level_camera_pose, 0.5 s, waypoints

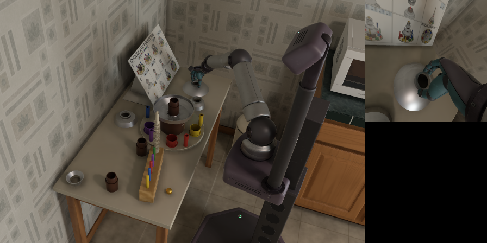R 170 1354 1836, 1 100 0, -38 0 92, 49, tips 15 14 124, 24 78 125, 6 78 125, -10 40 61, -21 39 55. Base. Camera 1398, 4 67 74, 100 -7 0
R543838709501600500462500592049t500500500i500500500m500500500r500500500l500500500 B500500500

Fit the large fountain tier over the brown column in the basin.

R543833709501600500462501592034t502529494i498483497m500485496r500501496l500501497
